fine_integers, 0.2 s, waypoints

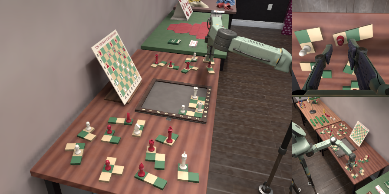R 618 -429 80, 0 0 -100, 5 100 0, 35. Base. Camera 682 1183 731, 19 -83 -53, -97 -23 1
61774,-42895,7968,-772,-31390,-3,3520,0,0,0

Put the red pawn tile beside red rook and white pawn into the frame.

61829,-42812,7468,-774,-31394,18,3520,1,-2,0
